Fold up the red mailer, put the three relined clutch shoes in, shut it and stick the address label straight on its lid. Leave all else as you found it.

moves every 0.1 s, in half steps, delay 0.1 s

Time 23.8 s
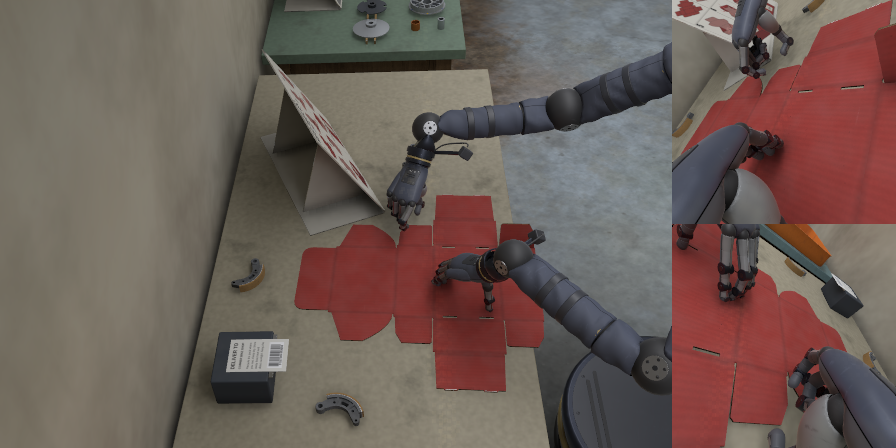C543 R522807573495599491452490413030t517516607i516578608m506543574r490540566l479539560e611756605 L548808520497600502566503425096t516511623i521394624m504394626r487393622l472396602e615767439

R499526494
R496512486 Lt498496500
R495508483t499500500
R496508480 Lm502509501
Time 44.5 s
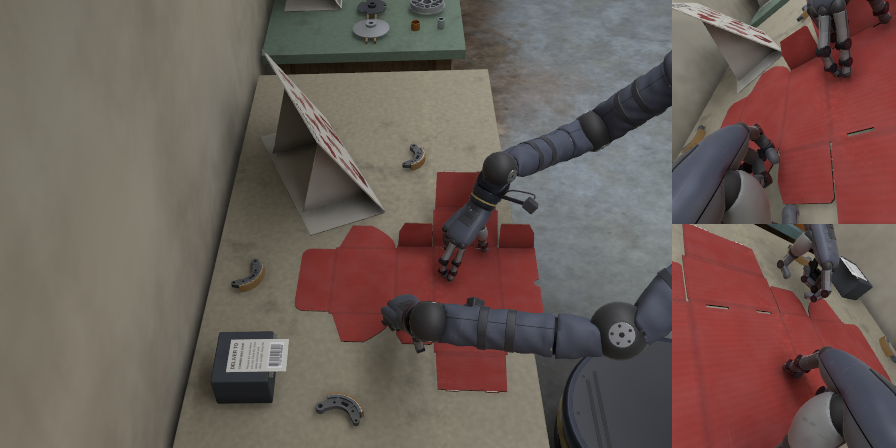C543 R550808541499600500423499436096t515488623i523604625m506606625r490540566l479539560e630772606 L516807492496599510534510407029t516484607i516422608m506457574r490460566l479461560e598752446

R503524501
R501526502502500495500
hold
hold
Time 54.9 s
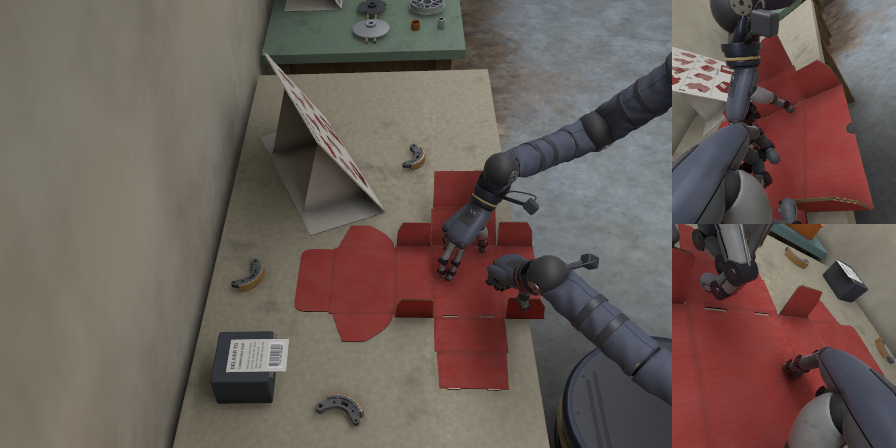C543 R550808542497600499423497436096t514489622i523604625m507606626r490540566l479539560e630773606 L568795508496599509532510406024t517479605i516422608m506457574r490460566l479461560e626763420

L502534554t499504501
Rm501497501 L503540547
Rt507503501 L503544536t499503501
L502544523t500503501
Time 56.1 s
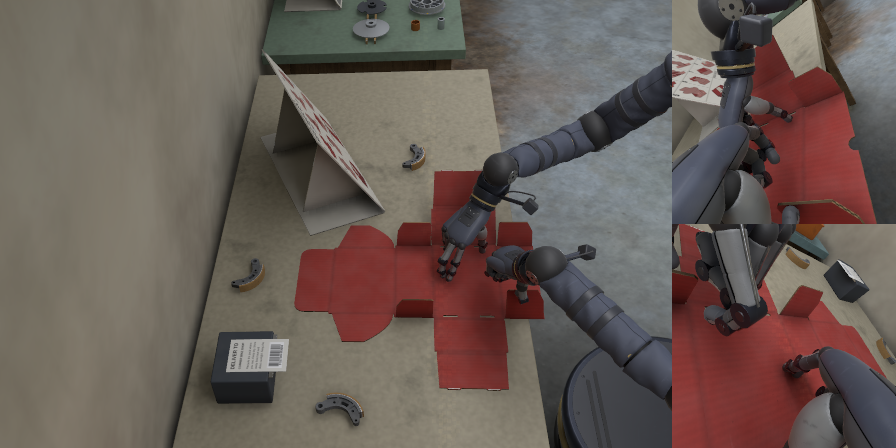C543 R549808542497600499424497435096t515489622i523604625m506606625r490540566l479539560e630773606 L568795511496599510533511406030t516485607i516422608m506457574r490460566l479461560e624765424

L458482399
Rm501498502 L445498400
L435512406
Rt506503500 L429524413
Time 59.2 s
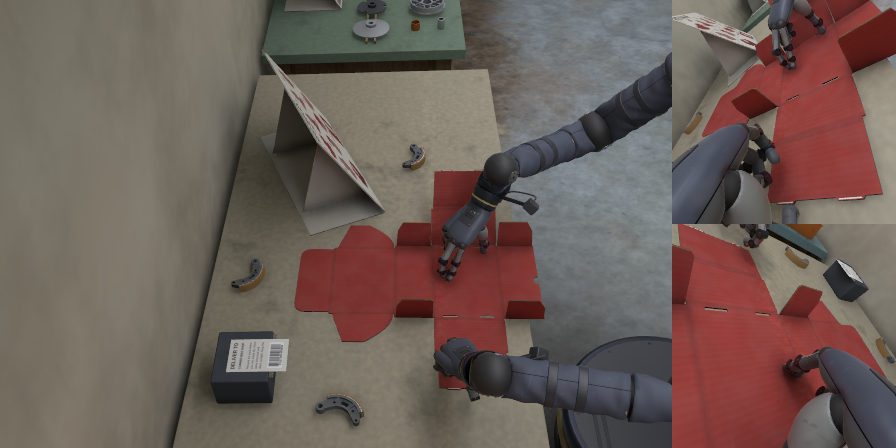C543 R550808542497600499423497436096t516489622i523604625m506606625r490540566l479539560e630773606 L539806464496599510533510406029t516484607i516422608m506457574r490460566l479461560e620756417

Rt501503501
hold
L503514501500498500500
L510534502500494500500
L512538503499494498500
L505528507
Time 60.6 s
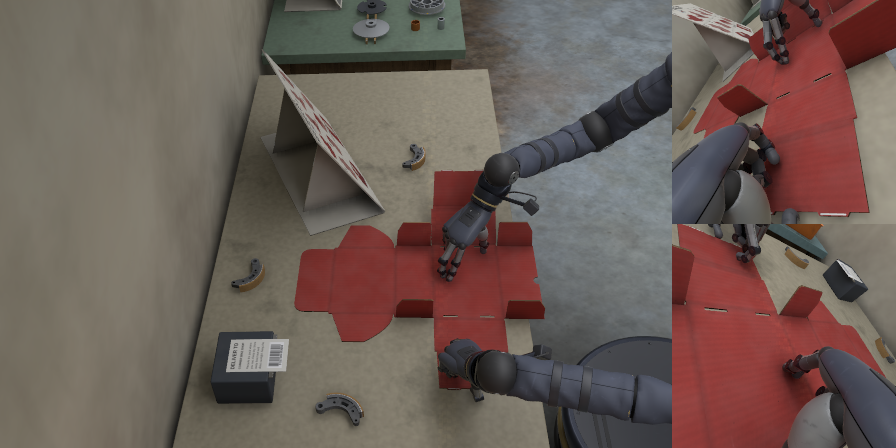C543 R550808541497600499423497436096t516489622i523604625m506606625r490540566l479539560e630773606 L541811467496600508536509407032t514487608i516422608m506457574r490460566l479461560e623758418

L498468516t504495498
L499458518t504495497
L499456527t505494497
L499458533t505494496
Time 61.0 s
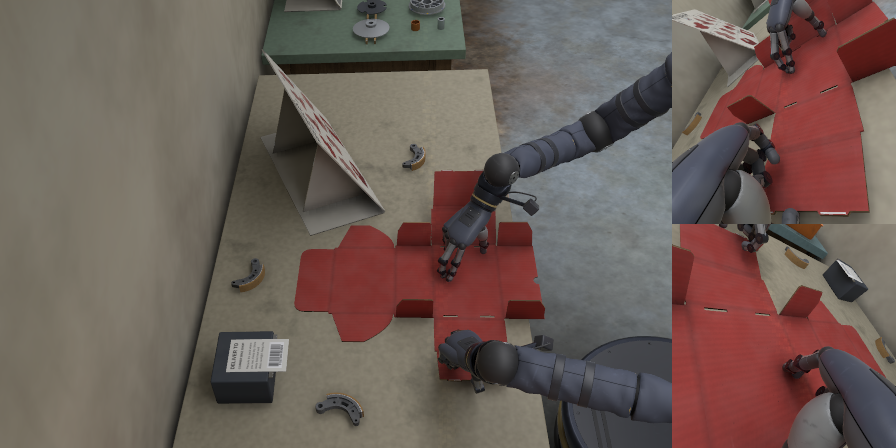C543 R550808541497600499423497436096t516488622i523604625m506606625r490540566l479539560e630773606 L541804468496600509536510407031t514486608i516422608m506457574r490460566l479461560e622757416

L501462541
L500470546
R504528500m503500501 L499488529
L497512499
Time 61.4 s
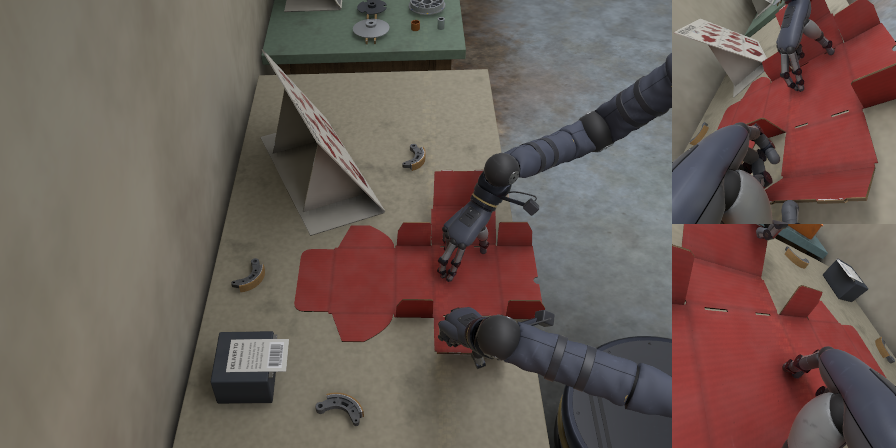C543 R550808541497600499423497436096t516489622i523604625m506606625r490540566l479539560e630773606 L541795475496600509535510407026t518480605i516422608m506457574r490460566l479461560e620755416

L495532469507500501500t501501500
L495540454513500505500t500503500
L494544457516498506500
Rt501503500 L494546467515498504500t499503501
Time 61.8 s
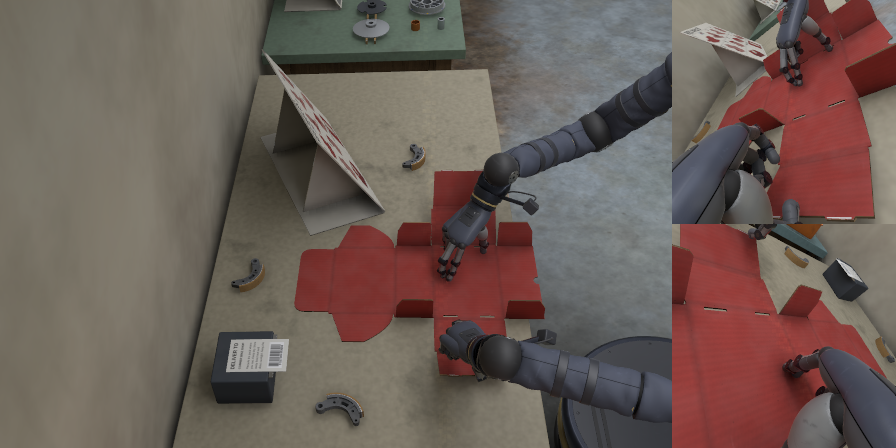C543 R550808542497600499423497436096t516489622i523604625m507607625r490540566l479539560e630773606 L541800468494599515535516408026t518481606i516422608m506457574r490460566l479461560e623756415

Rm502499501 L497544484512500503500t498503501
L497538493511500504500
L497524497
L497512499503500501500t499500500
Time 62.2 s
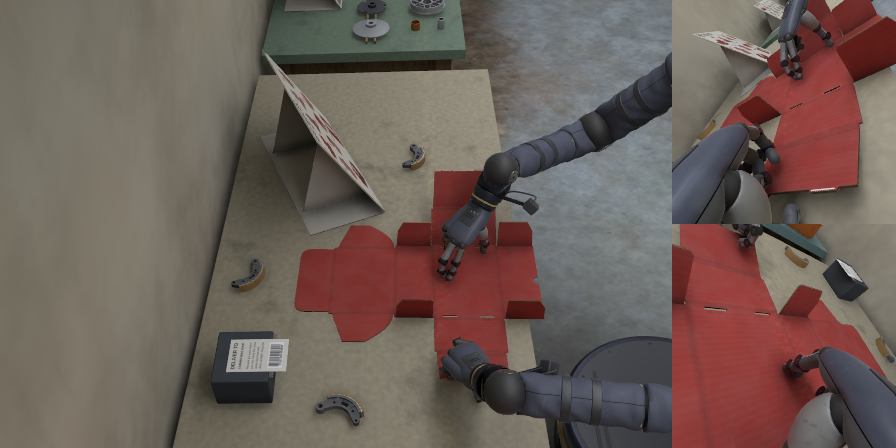C543 R550808542497600499423497436096t517489622i523604625m507607625r490540566l479539560e630773606 L541808465491597523535525410029t517484607i516422608m506457574r490460566l479461560e626760416

L496504502
Rt500503501
Rm501498502
hold
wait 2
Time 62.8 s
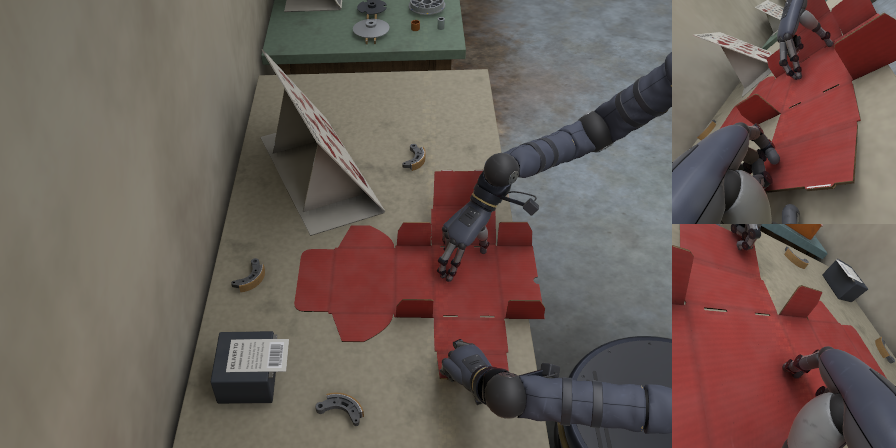C543 R550808541497600499423497436096t516489622i523604625m506606625r490540566l479539560e630773606 L541809465490597524535526410029t516484607i516422608m506457574r490460566l479461560e627761417

Rm502499501
hold
hold
Rm502499501
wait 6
Rt500503500
Rm502500501
hold
hold
L496506506
L497508512
Rm502499502 L496506517
L497504519e496498502
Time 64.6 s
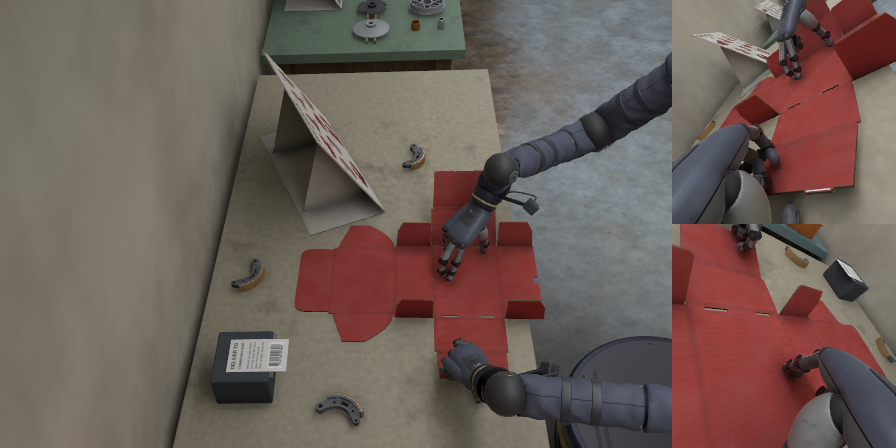C543 R550808542497600499423497436096t516489622i523604625m506607625r490540566l479539560e630773606 L541809466490597524535526410029t516484607i516422608m506457574r490460566l479461560e627761417

L497502523
L498498525
Rt499503501 L500484524
Rm502499501 L498468521
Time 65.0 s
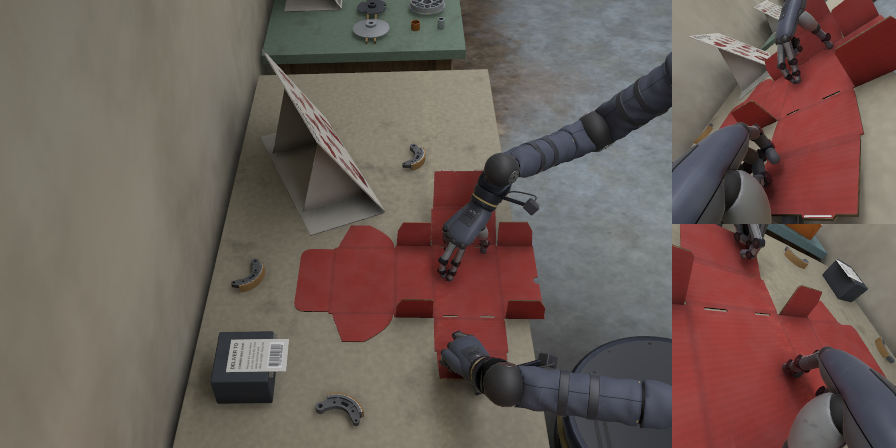C543 R550808542497600499423497436096t516489622i523604625m506607626r490540566l479539560e631773606 L541809471490597524535526410029t516484607i516422608m506457574r490460566l479461560e626761418

L496446521
L498430529
L500424539
L501424548
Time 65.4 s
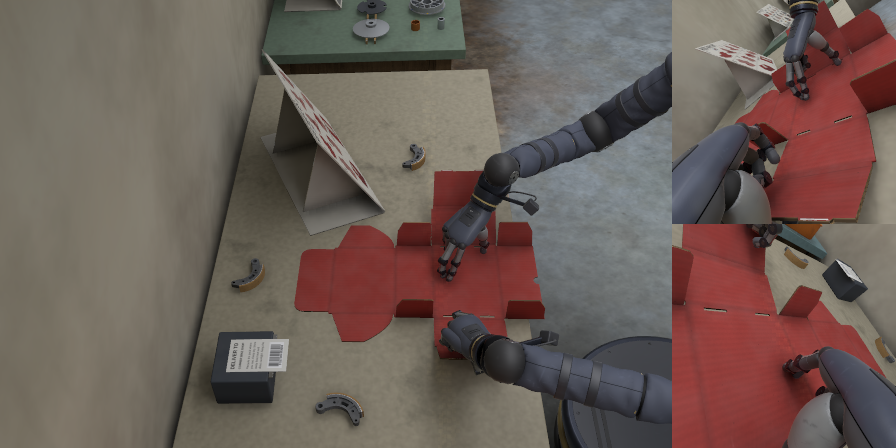C543 R550808541497600499423497436096t516488622i523604625m506606625r490540566l479539560e630773606 L542798477490597524535526410029t516484607i516422608m506457574r490460566l479461560e625759416

L502428558
L500434570
L502446578
L503456582
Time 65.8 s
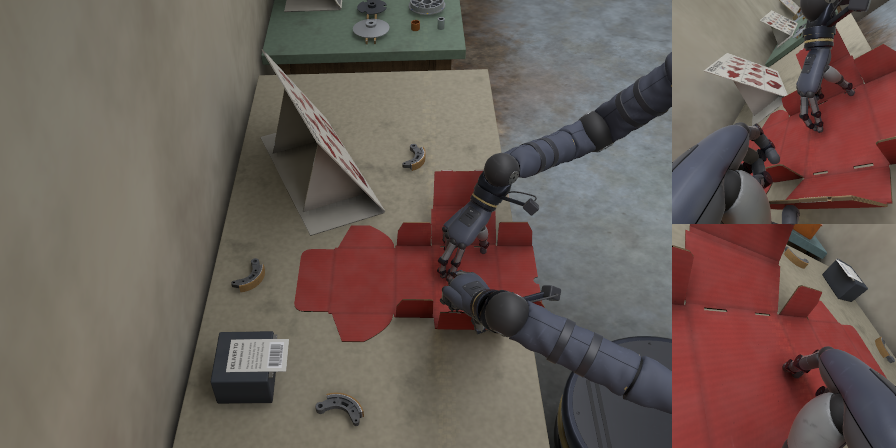C543 R550808541497600499423497436096t516489622i523604625m506606625r490540566l479539560e630773606 L543782489490597524535526410029t516484607i516422608m506457574r490460566l479461560e620756417

L503470586
L502482589t501500500
L502496593
L502502589
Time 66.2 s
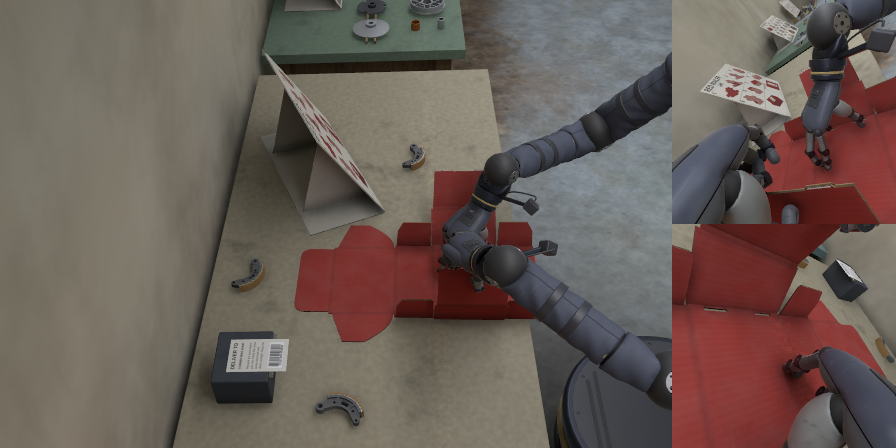C543 R550808541497600499423497436096t516489622i523604625m506606625r490540566l479539560e630773606 L544774507490597524535526410030t516484607i516422608m506457574r490460566l479461560e613756426

L501492552497500499500
R504524500 L497476508495500498500
R504508500 L493468479495500498500
R504486500m502499501 L493468464494500496500
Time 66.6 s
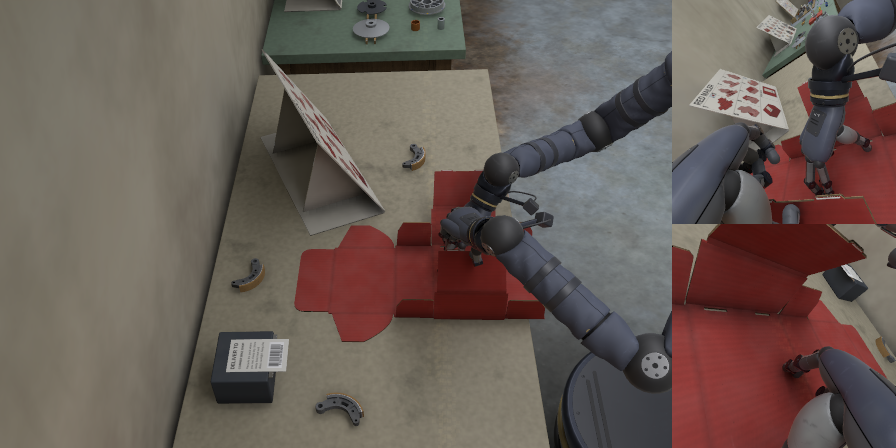C543 R550808542497600499423497436096t516489622i523604625m506607625r490540566l479539560e630773606 L545772519491597522535524409030t516484607i516422608m506457574r490460566l479461560e607756433

R502446499t499500501 L493472455491500495500
R500410500t500497501m500499500 L496474445487500495500
R502406499t500497500m498500499 L497484444487500495500
R502422499 L497492449488500497500
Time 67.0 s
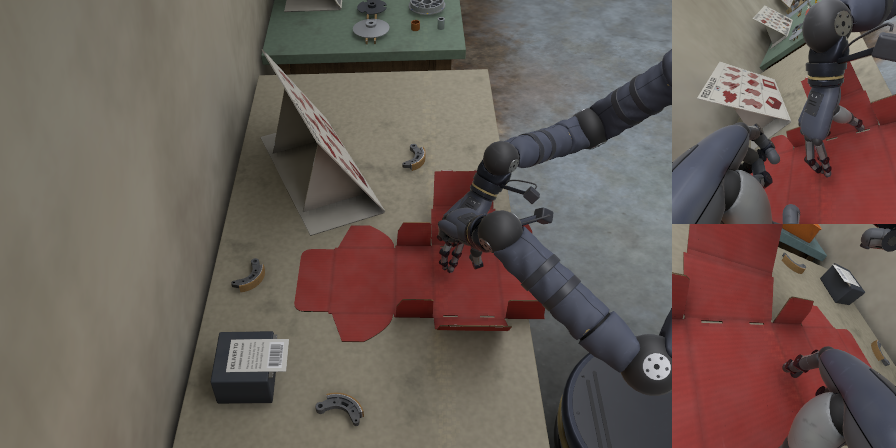C543 R550798541500600500423500436096t515489623i523604625m508606626r490540566l479539560e627770607 L543766509494599516535517408030t517484607i516422608m506457574r490460566l479461560e606750428

R500456500 L497500469492500497500
R498486501
hold
hold
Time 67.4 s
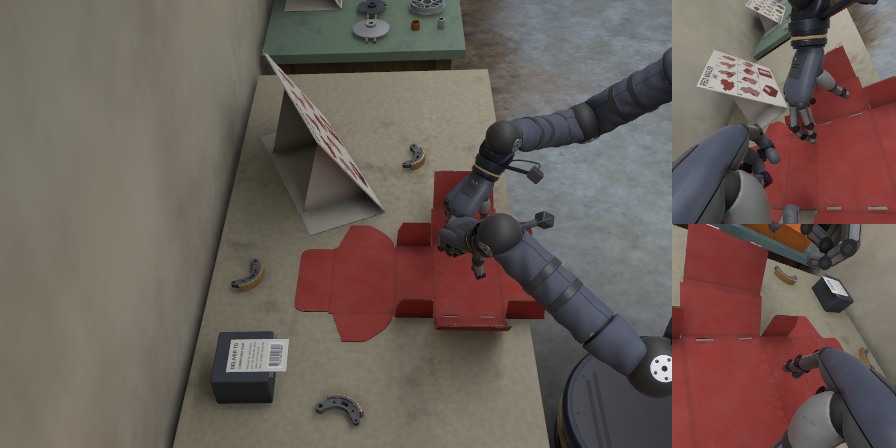C543 R550787541500600500423500436096t515488623i523604625m506606625r490540566l479539560e623767608 L543765502496599510536511407030t517484607i516422608m506457574r490460566l479461560e606748425

hold
L500500500
L502498499
L503498501
hold
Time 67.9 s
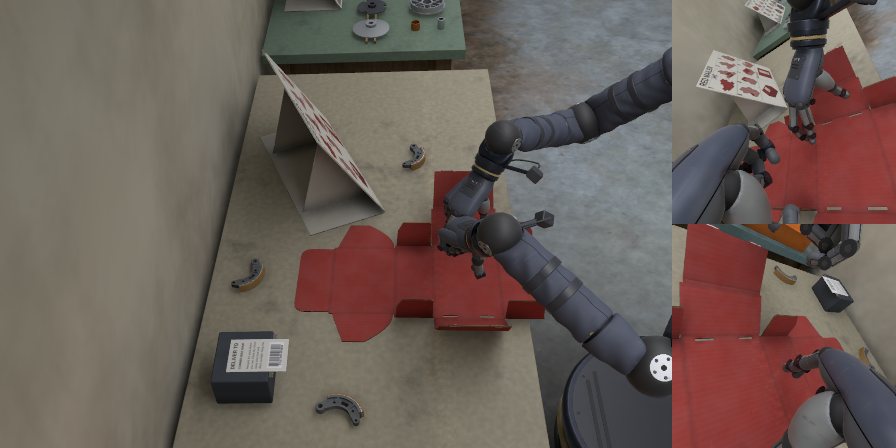C543 R550787542500600500423500436096t515488623i523604625m506606625r490540566l479539560e623767608 L543764502496599510536510407030t517484607i516422608m506457574r490460566l479461560e606748426

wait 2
Lt500500501i500499502
Lt501504508i500493510m499499511
Lt503513515i502483516m499489532
Lt497522514i504476512m499460546
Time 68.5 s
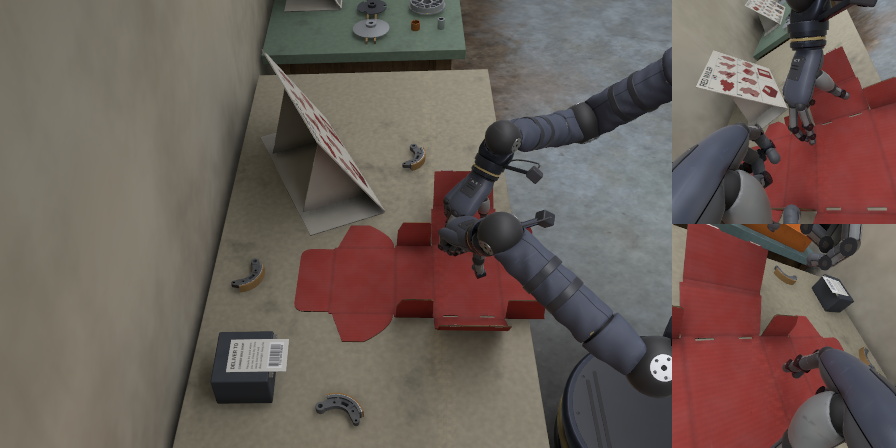C543 R550787542500600500423500436096t515488623i523604625m506606625r490540566l479539560e623767608 L543764502496599510536510407032t517485610i516420612m506457577r490460566l479461560e606748425

Lt498522507i507482505m501441536
Lt498513501i504494501m501458517
Lt500505500i503499501m501476502
Lt499503499i502499500m500490499
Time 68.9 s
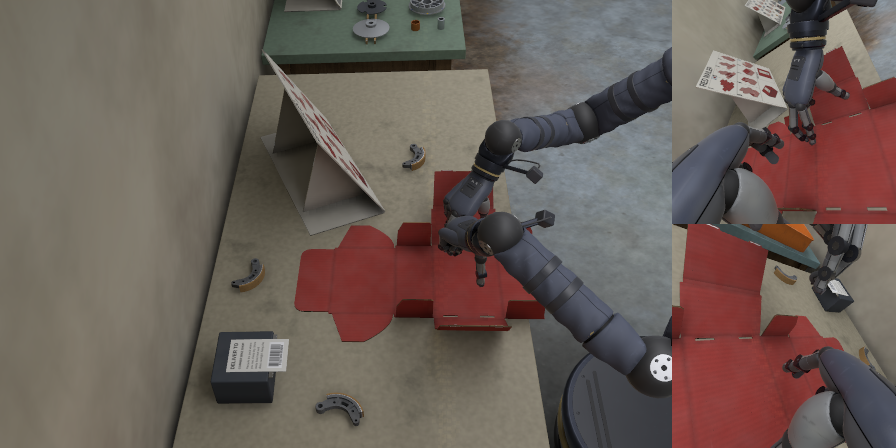C543 R550787542500600500423500436096t515488623i523604625m506606625r490540566l479539560e623767608 L543764502496599510536510407095t516510623i522395624m506404626r490460566l479461560e606748425

hold
Lm500497500
R505498502501498502500t500512502i500492501m500492500 L498502501500502500500t500489502i500512501m500510500
R517496508503496507500t500515502i500488501m500488500 L494506501499504498500t500484502i500516501m500512500
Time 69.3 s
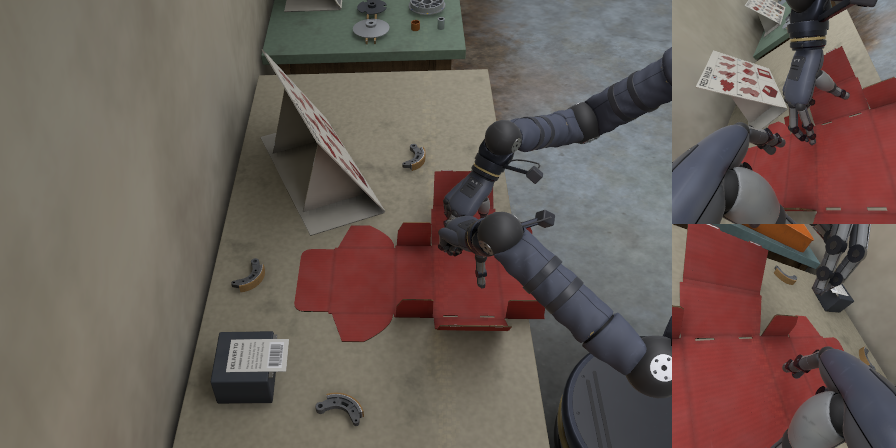C543 R550787542500600500423500436096t515488623i523604625m506606625r490540566l479539560e623767608 L543764502496599510536510407096t515513622i524395624m506394625r490460566l479461560e606748425

R527496512506492515500t500513501m500488500 L492510501497506499500i500513500m500512500
R536494517511486519500i500496498m500488500 L490510502497506499500i500511500m500512500
R539492518512482523500i500494499m500488500 L488512503499506498500i500513500m500512500
R534490513515480528500t500502498i500490499m500488500 L484516503499508498500t500498498i500513500m500512500
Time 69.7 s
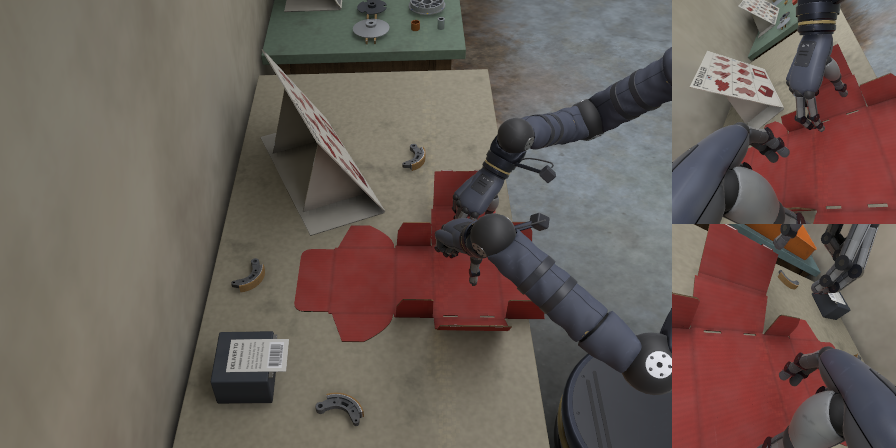C543 R555786544491599504428496431072t515504626i523592626m506591625r490540566l479539560e628768613 L542766502497600509532509406070t515496626i524412625m506409625r490460566l479461560e604747427

R528494509516480530500t500508499i501489500m500488500 L479520503497512499500t500492499i500511500m500512500
R522494506516478532500t500511500i501488500m500489500 L473524503497514499500t500489500i500505500m500510500
R517498504515476535500t500512500i500490500m500495500 L471526504497516497500t500488500i500503500m500505500
R517500504515476535500t500511500i500495500m500496500 L471528504495516498500t500494500m501500500
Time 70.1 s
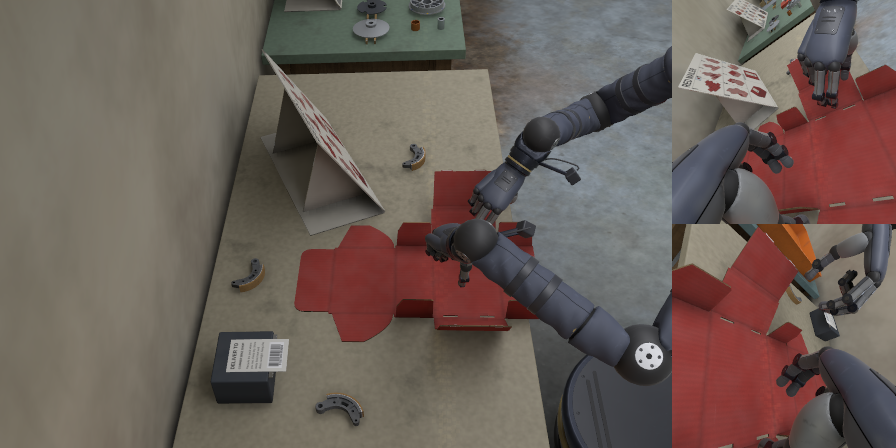C543 R560784547467594512441490420051t515511624i524579625m506576625r490540566l479539560e635768620 L537770503500600507525507403048t515489624i524427625m506425625r490460566l479461560e601747432

R523504507517478534500t500501500 L472526506496516500500t500493499i500505499m500505499r500500499l500500499
R536508513517478534500t500511498i499493499m500492498r500500498l500500498 L474528505497514499500t500498500i500501500m500502500r499500500l501500500
R544508520517476534500t500501500i500499500m500499500r500500499l501500500 L473526503497514497500t500495500i500502500m500503500r500500499
R547508523517476534500t501512498i499494499m500496499r500500498l500500499 L473526503495516498500t501485497i499506499m500506498r500500498l500500498
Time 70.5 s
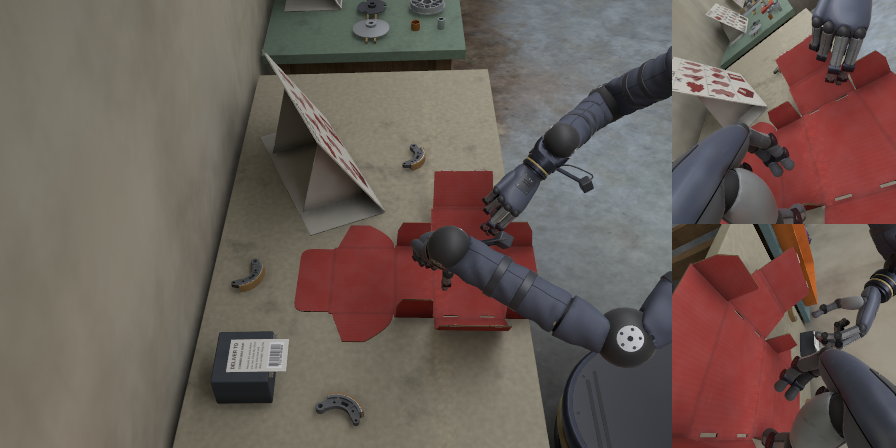C543 R564784548442580515459487410036t515520624i524572625m506570625r490540566l479539559e644767628 L531776504502600505513504401036t515480624i524430625m506429625r490460566l479461559e597745439

R547510523517476534500t500498501i500502501m500504501r500500501l500500501 L474524505496514500500t500499500i500498500m500499500r501500500l500501500
R546512519515478535500 L476522504497512499500r500500501l500500501
R541508519514480531500 L481518502497510499500
R536508517514482527500 L487512501497508499500
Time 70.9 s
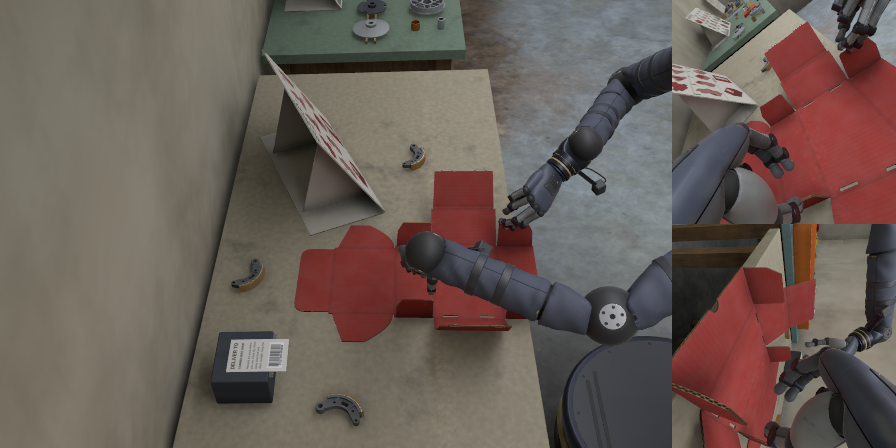C543 R574786553421560512478491403032t515524624i523571626m506571625r490540566l478539559e658764638 L526782504504600501503501400031t515476624i524429625m506430625r490460566l479461559e592742448

R528506514511486521500 L490512502497506499500
R520506511507490516500 L488510503499506498500
R512504508504494509500 L491508500
L496504500500502500500
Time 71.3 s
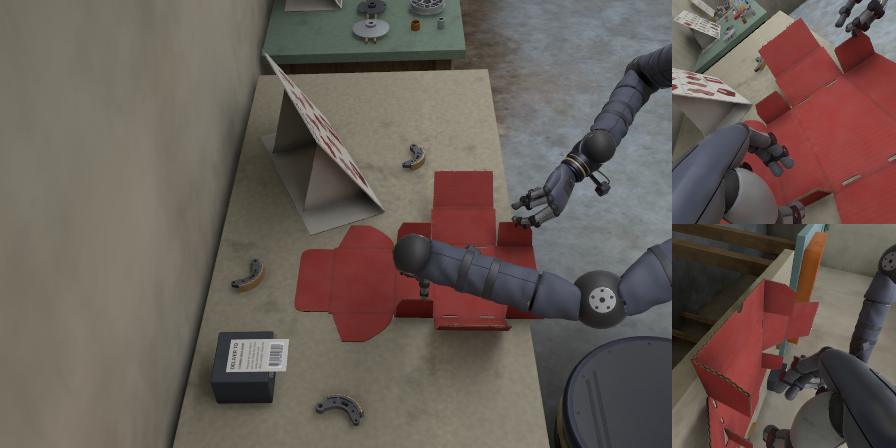C543 R580786556411545507490496401035t515522625i523572626m506572625r490540566l478539560e668760643 L523785505505600500497500400035t515478624i524428625m506428625r490460566l479461560e589739454

hold
R500500500500500500500
hold
R500500500
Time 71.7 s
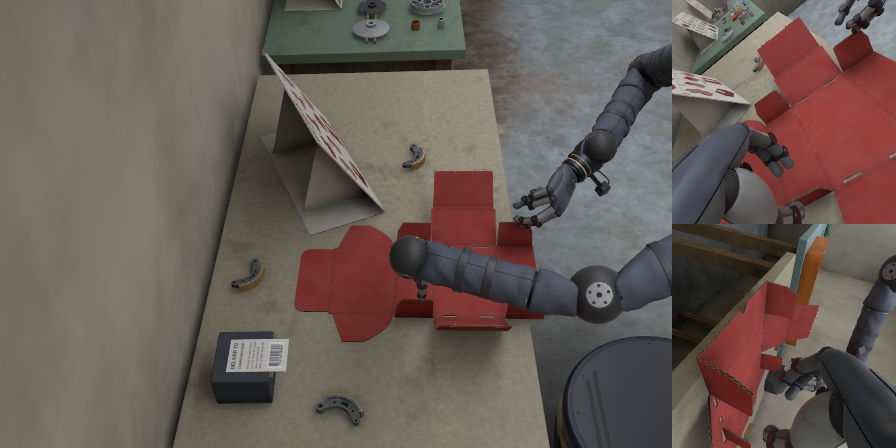C543 R580787556410544506491497400035t515522625i523572626m506572625r490540566l478539560e669759643 L522785505506600500496500400035t515478624i524428625m506428625r490460566l479461560e589738455

R502512499t500506500i500493500m500495500 L500510500t500495500i500504500m500505500
R502534499 L502528499
R502548499t500506500i500493499m500495500 L503540501t500495500i500504500m500505500
R502550499t500505500i500493499m500495500 L501542502t500496500i500504500m500505500
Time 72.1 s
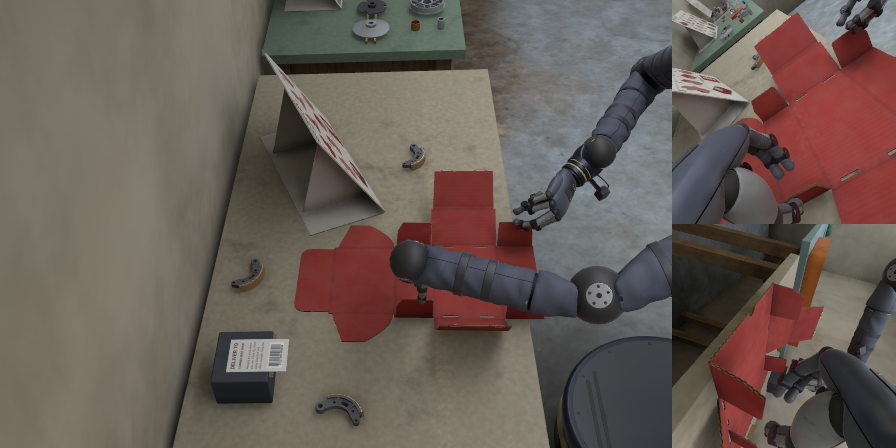C543 R581791556410544506491497400025t515527625i523565626m506568625r490540566l478539560e670761642 L523789504506600500497500400027t515474624i524431625m506433625r490460566l479461560e589739455

R500542500t500504500i500494500m500495500 L500536500t500496500i500504500m500505500
R500530500t500504500m500495500 L502526499i500504500m500505500
R499516498t499505500i500495500m500495500 L500514500t500496500i500504500m500505500
R501508497t499505500i500494500m500495500 L499508503i500504500m500505500
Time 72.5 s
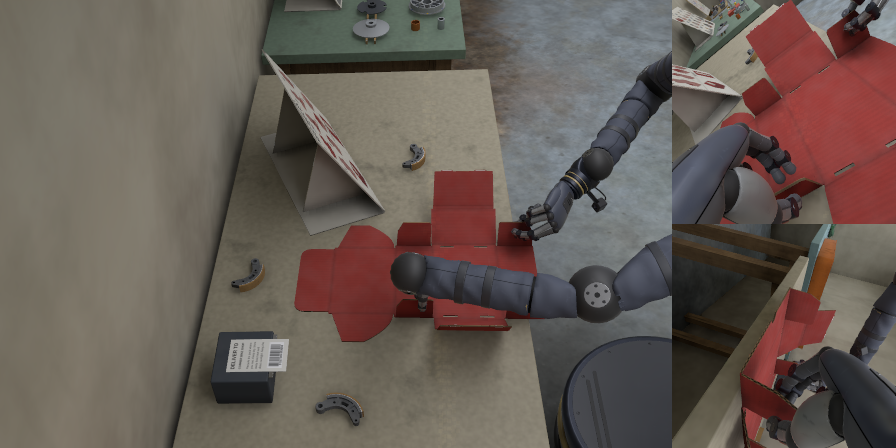C543 R581799556411544506491497400013t516532625i523559626m506562625r490540566l478539560e674764639 L523796505506600500497500400018t515470624i524436625m506439625r490460566l479461560e590741458

R501504497t500505500i500494500m500495500 Lt500496500i500504500m500505500
R499502498t500505500i500494500m500495500 L500500504t500496500i500505500m500505500
R499500498t500505500m500495500 L502500504t500496500i500505500m500505500
R499500498t500500499i500499499m500495500 L502500504t500496500i500505500m500505500
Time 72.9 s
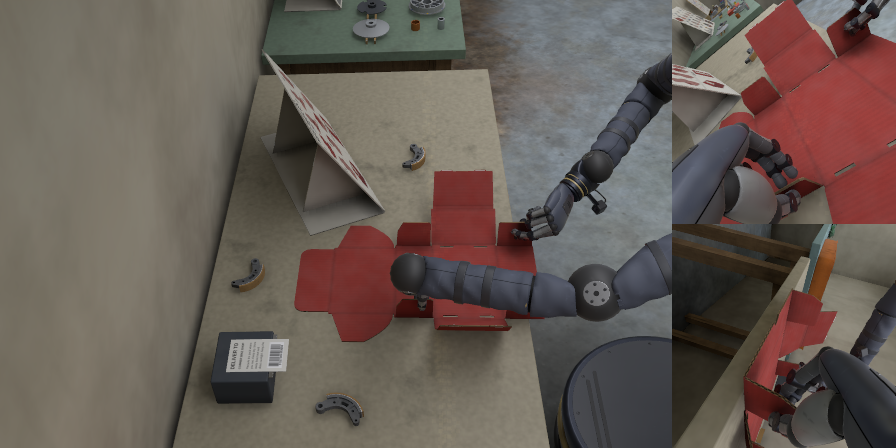C543 R581800556410544506491497400002t515537625i524553626m506555626r490540566l478539560e674765638 L523797505505600500497500400007t515466624i524442625m506445625r490460566l479461560e590741458

R498500496t501508497i499494497m500497498 L502500504t500496500i500505500m500504500
Rt503521491i497488495m499493495r500500497l500500498 L500500504t500501500i500505500m500501500
Rt504534484i496485493m499489492l501500497 Lt500494498i499502499m500503498l500500499
R502500499t505536482i495485493m499488493r500500497 Lt502482493i498507497m499509495r500500498l500500498
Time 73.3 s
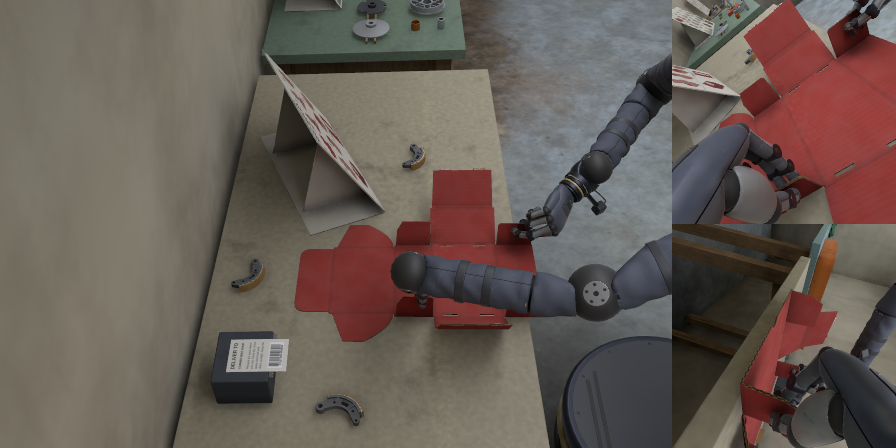C543 R580800555410544506491497400000t514537624i524549625m506551624r490540564l478539558e674765638 L523797506506600500497500400002t515464625i524448626m506448626r490460566l479461560e590741459

Rr500500497l501501497 Lt503470487i497511494m499514492r500500497l501500497
R502500499r500500497 L500500500t504469484i497513493m498516490r500500497
R500500500500500496500t506534483i495487494r500500497l500500498 L502500499500500504500t504470485m500517490r500500497l501499497
R496496500500500489500i494488494r500500497l500500498 L504500498500500509500r500500497
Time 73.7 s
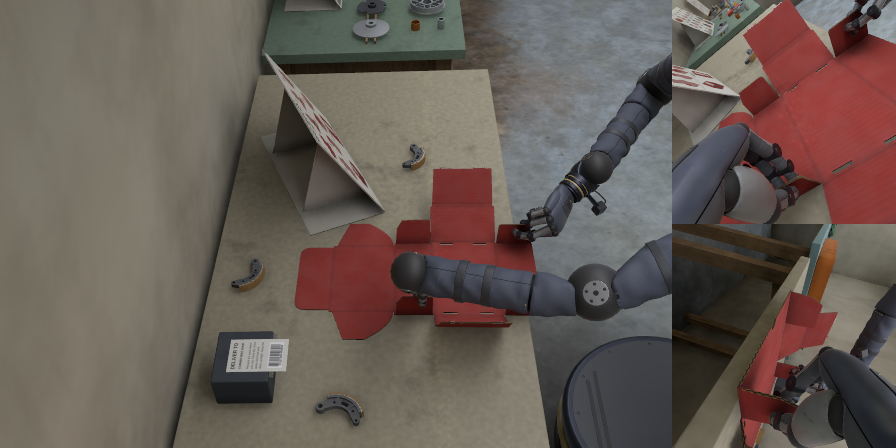C543 R580800555411544506491497400000t514538624i525548625m508551624r490540561l479540555e674766638 L523797506505600500496500400000t515461623i524449624m505448625r490460563l479461557e590741459

R491490500500498480500 L510500498500500515500r500500497l500500498
R486486502499498472500t508535483i501485493m498490494r500501498l500501498 L513498499502500519500r500500497l500500498e526528445
R483486501498500466500 L517496499503500523500
R481486502497500464500 L519496498502500525500r500499497l500499498
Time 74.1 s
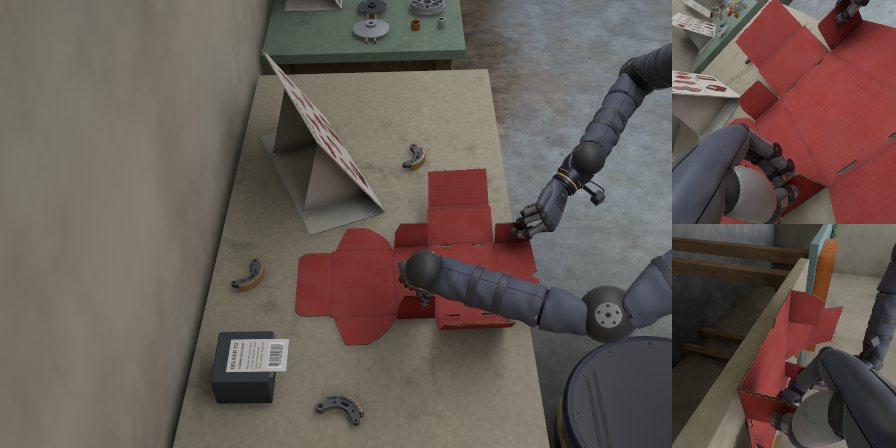C543 R578799555419558506491497400000t513539624i521549625m509551623r490540558l479540553e664760642 L524796506493600500497500400000t515460623i524448624m506448625r490460559l479460554e593746451

R479486503496500462500i497485493m496487493r500501499l500501499 L522500499502500530500
R477488503496500462500 L522500499503500531500
R477490502496500462500t507533483i495486494m496486492r499501499l500501499 L522502499503500531500t503472486i496514494m499517489r500499499l500499498
R476494500498500461500i493489495m496485492r499501499 L522502499504500533500
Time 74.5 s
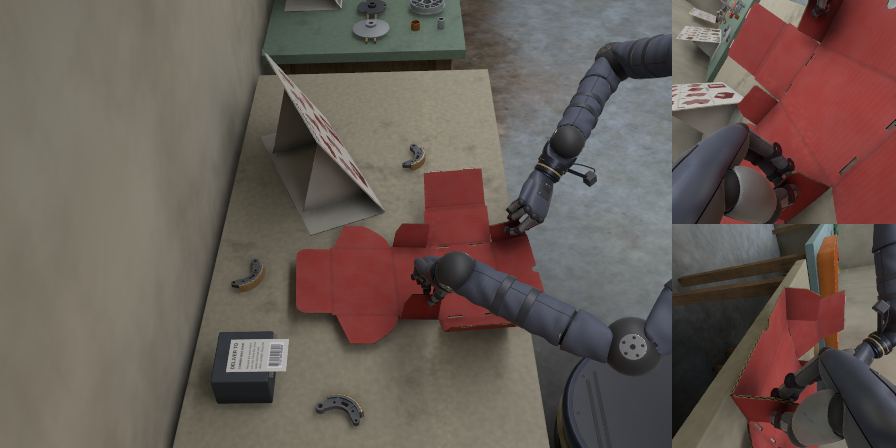C543 R575797556437578504490498400000t514539624i527548625m509553624r490541557l478541552e648751645 L528796506472596501497500400000t516460623i524448624m506449626r490459557l478459552e601753439

R474494501498500460500 L523504498504500533500
R472496501496500460500t509534483m498486492r500501499 L525506498503500531500r499499499
R471496499496500462500 L523508498503502531500
R472498501496502462500t511534483i496487494 L523512498502502534500
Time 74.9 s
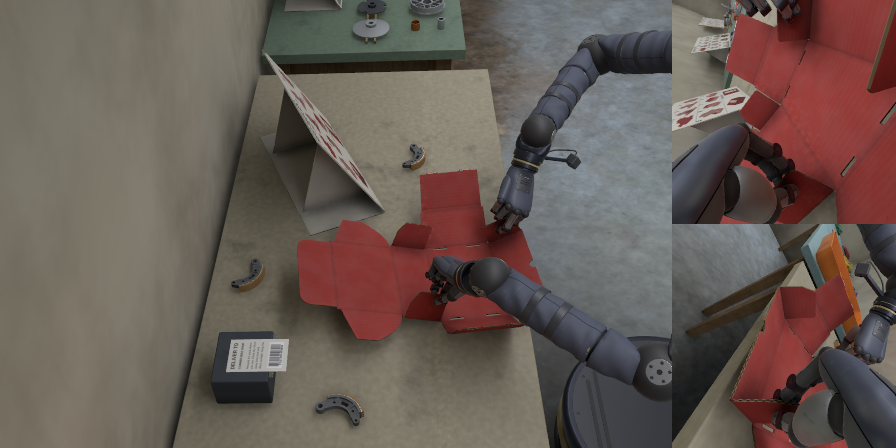C543 R571796556461592503490499400000t512539624i523549625m507553624r490542556l478542551e636745643 L532796506450586503497502400000t516460623i525448625m506449626r490458556l478458551e611758430

R471504499496502460500 L521514497501500532500
R470506500498502460500 L521516497502500530500
R470512502498500460500i494489494m498485492 L516518497501500526500
R470516502498500460500 L514518498500500524500
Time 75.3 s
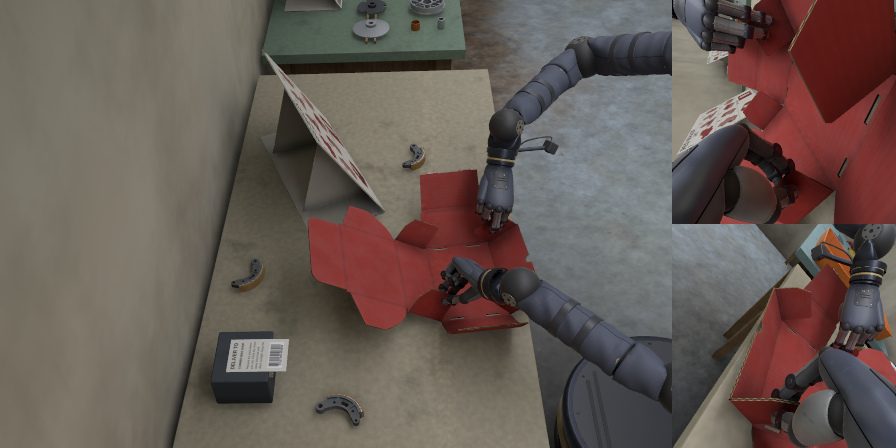C543 R566795556488599501490500401000t513539624i526548625m507553623r490543556l478542551e626743638 L535796505431572505496503400000t515460623i525448625m506448626r490458556l478458551e620763425

R477518503499500468500 L510518498501502517500
Rt513534483i498486494m499486493 L504516498
R498516501 L499514498498500501500
R500516500i500484493m498485493
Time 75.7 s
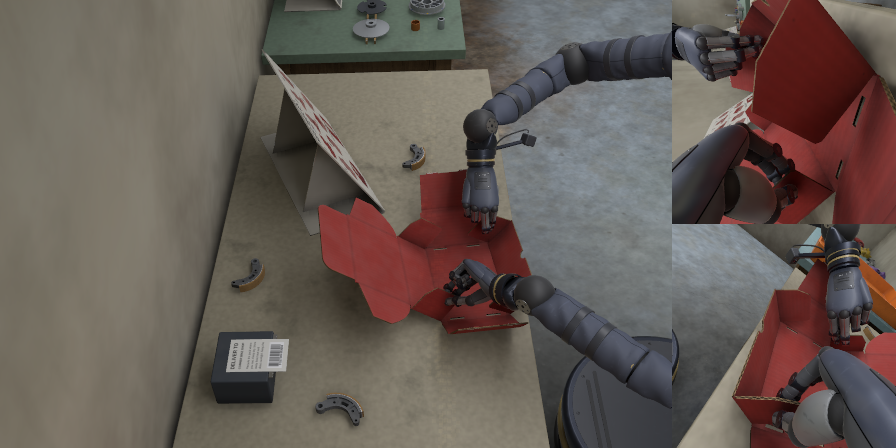C543 R563795556504600500490500400000t512539624i518549625m508552623r490543556l478542551e620743632 L537796505423564506495504400000t515460623i525448625m506448626r490458556l478458551e626765423

Rt511535482i500485493m497490495
Rt512535482i500484492m497489494 Li495515493m499518488r500499500
Rm497487493
Ri495483491
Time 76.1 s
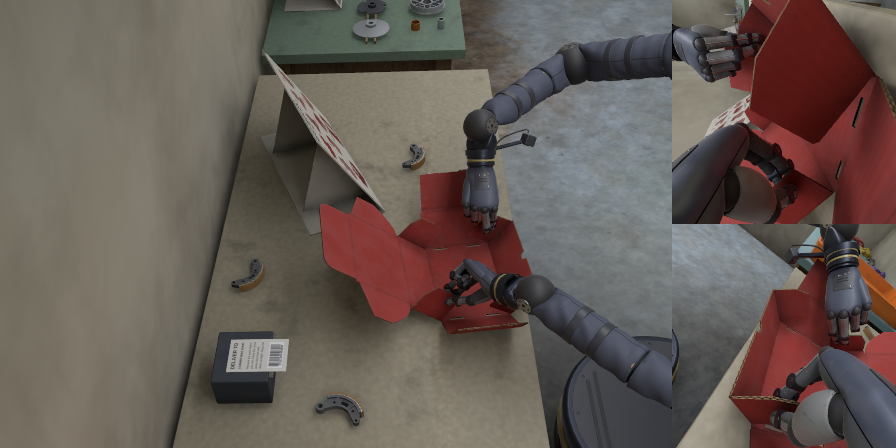C543 R563795556504600500490500400000t514539624i524549625m509553624r490543556l478542551e619743632 L537796506423564506495503400000t515460623i523448625m506448626r490457556l478458551e626765423

L497512497
R499516503501498497500t511532484i495484492m496487494 L497512497499498498500t504475488i498514493
R492514508499486494500t511529486i496485492m496489494 L499508494498484496500t503478490i499513494m499516489
R486512513500474491500t511527488i496486493m496489495 L503506488498470496500t503480492i499512495m499515490
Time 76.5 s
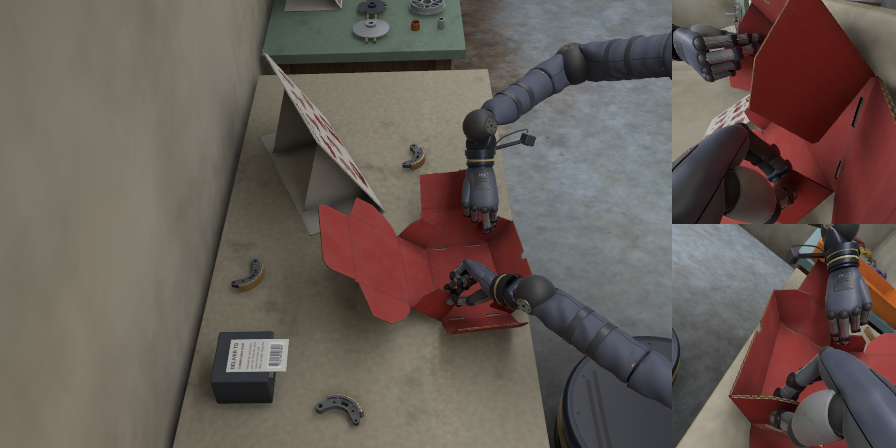C543 R563795556505600500492500400000t515539624i524549625m508553624r490543556l478542551e619743632 L537796505423564504497503400000t514460623i522448625m505448626r490457556l478458551e626765423

R478514510501478493500t510525489i494485493m498489495 L502506490498476496500t503481493i499510496m499514491
R476518504t508523490m500490495 L501508493t502481493i497508497m498513492
R476524500i493483492m500492495 L503510497499496498500i498507497
R476528500t505522491 L506512499t502481493m497512493
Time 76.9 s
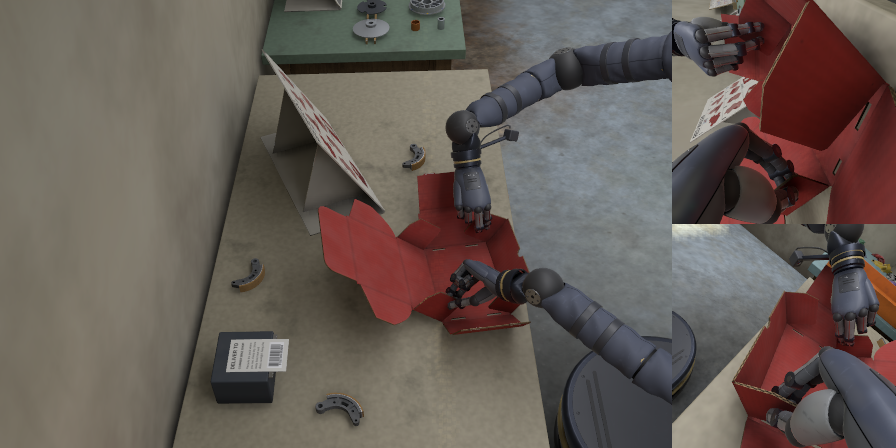C543 R559795558509600500504500400000t519539624i527550626m506552624r490543556l478542551e615742627 L538796503424565494510503401000t515462624i523449624m509449625r490457556l478458551e630771427

R476534500 L512516501496496500500i499506497m496511493
R479536503t505521492 L519522503496496500500
R488532503t504521492 L521526504496494500500t503482493
R496528502 L523530503494494501500t506482493m503512493
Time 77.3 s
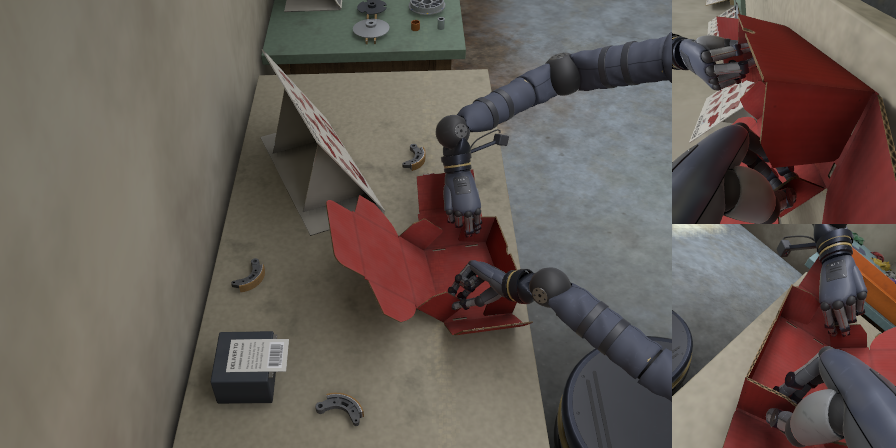C543 R554798557509600500504500400000t519538625i526550626m505552624r490543556l478542551e612743622 L541797504423564492512501401000t511462624i523449624m501449625r490457556l478458551e633773428

Ri493484492m500493496 L522534501493494499500
L520540500495494498500
L513540501495494498500m499510494
L506536499495494498500
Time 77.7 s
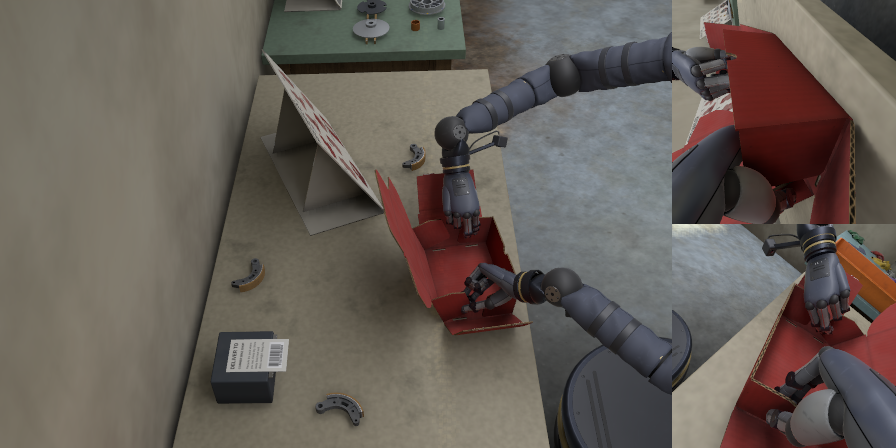C543 R554798557509600500504500400000t518538625i525550625m506551623r490543556l478542551e611743621 L546801504422562487516499401000t512462624i523449624m507450624r490457556l478458551e639776430

L501530497
L501530497t508481493m501509496
hold
Rt504521492i495485493m500494497 Lt505481492m501508497
